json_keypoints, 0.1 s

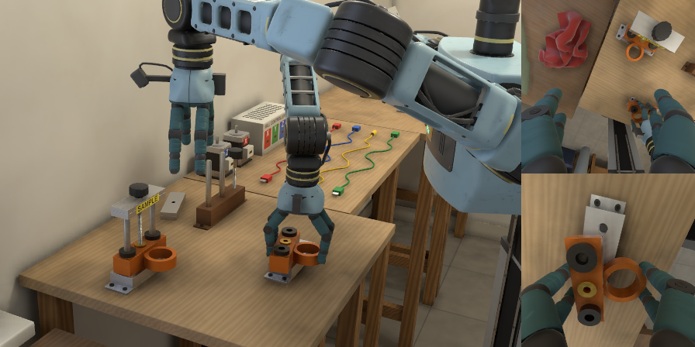R 343 -28 899, 0 0 -100, -98 20 0, 78, tips 18 -48 131, 19 47 132, -19 47 132, -19 -47 132. L 524 112 1131, 0 0 -100, 0 -100 0, 112, tips 19 66 131, 19 -66 131, -19 -66 131, -19 66 131. Base. Camera 404 1100 1477, 1 -93 -36, -100 -3 4
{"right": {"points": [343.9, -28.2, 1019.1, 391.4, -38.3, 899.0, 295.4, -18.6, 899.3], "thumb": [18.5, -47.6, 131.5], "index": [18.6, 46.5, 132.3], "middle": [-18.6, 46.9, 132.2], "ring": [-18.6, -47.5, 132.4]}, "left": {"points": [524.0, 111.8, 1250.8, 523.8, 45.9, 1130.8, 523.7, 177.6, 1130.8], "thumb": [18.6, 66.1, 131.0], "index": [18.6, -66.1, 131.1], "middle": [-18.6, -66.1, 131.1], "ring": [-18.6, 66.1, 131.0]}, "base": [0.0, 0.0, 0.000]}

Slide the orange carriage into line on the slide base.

{"right": {"points": [344.1, -28.6, 1020.5, 383.4, -37.4, 900.3, 303.8, -20.3, 900.6], "thumb": [18.5, -12.7, 125.9], "index": [18.6, -5.7, 117.3], "middle": [-18.6, -6.3, 117.2], "ring": [-18.6, 4.9, 118.4]}, "left": {"points": [524.2, 111.7, 1250.7, 523.9, 45.8, 1130.8, 523.8, 177.5, 1130.7]}, "base": [-0.1, 0.0, 0.000]}
